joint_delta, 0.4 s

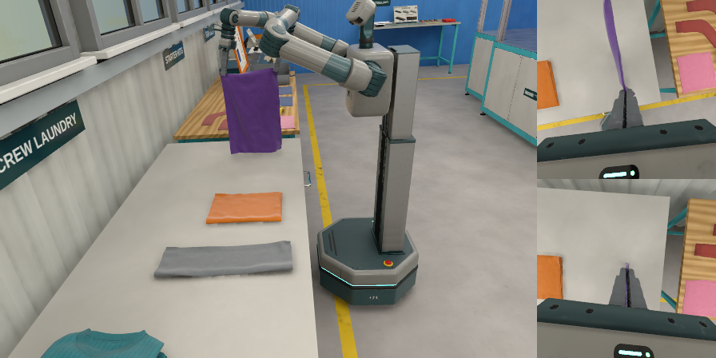R joints 118 14 -99 67 106 -90 57, 733 -62 1259, 23 0 -97, -8 -100 -2, 5. L joints 115 11 -73 112 101 -98 103, 473 -63 1265, 31 -12 -94, -3 -99 11, 3. Torso joints 738. Base. Camera 394 1830 1632, 7 -89 -46, -100 -5 -6

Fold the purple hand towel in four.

R475463505491492525527495 L481564494572497513504499
